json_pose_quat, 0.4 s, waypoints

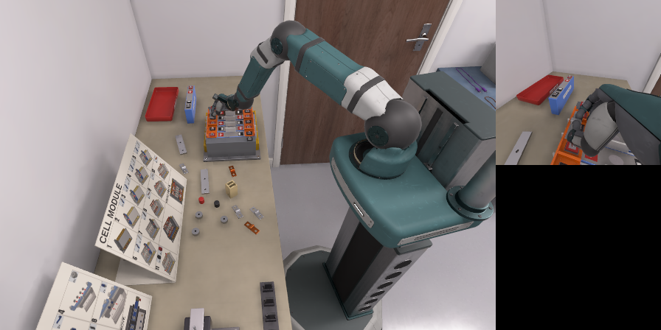R 398 -631 127, 62 -17 -77, -26 -97 0, 0, tips 18 34 106, 19 55 108, 7 44 64. Base. Camera 495 425 936, -16 -65 -74, -97 25 -1
{"arm": {"position": [0.398, -0.631, 0.127], "rotation": [0.044, 0.932, -0.123, 0.337], "gripper": 0.000, "thumb": [0.018, 0.034, 0.106], "index": [0.019, 0.055, 0.108], "middle": [0.007, 0.044, 0.064]}, "base": [0.000, 0.000, 0.000]}

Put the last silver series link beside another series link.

{"arm": {"position": [0.529, -0.551, 0.119], "rotation": [0.007, 0.941, -0.019, 0.338], "thumb": [0.019, 0.038, 0.104], "index": [0.020, 0.050, 0.105]}}
